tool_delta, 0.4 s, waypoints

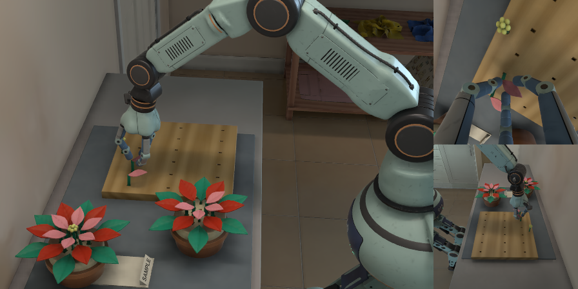R -183 890 1177, -16 99 1, 99 16 -5, 23, tips 0 -16 148, 19 12 147, -18 11 147. Base. Camera 976, 1 59 81, 100 -2 0

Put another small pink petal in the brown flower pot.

R500499493500500500496t500499500i497500499m503499499 B500500500
